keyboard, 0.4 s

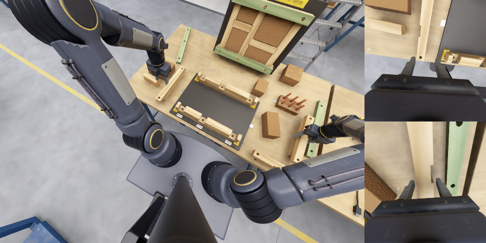R 690 706 168, 0 100 0, 84 0 -55, 57. L -112 561 464, 1 100 0, 89 0 -46, 51. Base. Head 28 69. Camera 754, 0 93 36, 100 0 0

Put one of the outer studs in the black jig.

R> f6 x31
